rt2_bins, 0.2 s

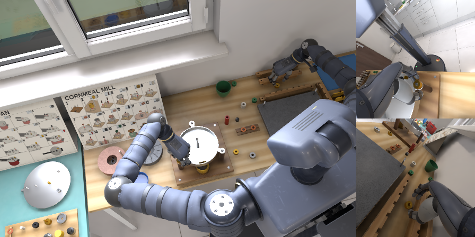R 544 -411 48, 0 0 -100, 26 97 0, 36, tips 15 22 124, 24 73 125, 7 72 125, -10 40 66, -22 39 59. L 398 223 120, 0 0 -100, 93 37 0, 34, tips 15 -22 125, 23 -71 126, 7 -72 126, -10 -40 66, -22 -39 59. Base. Camera -47 341 1307, 46 -15 -88, -47 -88 -9

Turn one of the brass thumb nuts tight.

0 128 128 128 128 128 128 160 128 128 128 128 128 128 128 128 128 128 128 128 128 128 128 128 128 128 129 128 210 165 128 128 128 128 128 128 128 128 128 128 128 128 128 128 128 128 128 128
